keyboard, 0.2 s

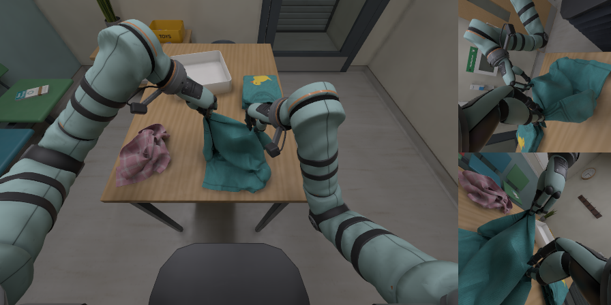R 68 361 307, 0 98 19, -63 -14 77, 0, tips 12 35 104, 18 45 105, 2 42 105. L -62 321 329, 0 92 40, -98 -7 17, 0, tips 15 -38 105, 19 -49 107, 4 -37 102. Base. Head 0 48. Camera 1318, 0 84 54, 100 0 0

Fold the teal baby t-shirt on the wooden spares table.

R> d1 f19 w15 L> d1 f19 w17 k1
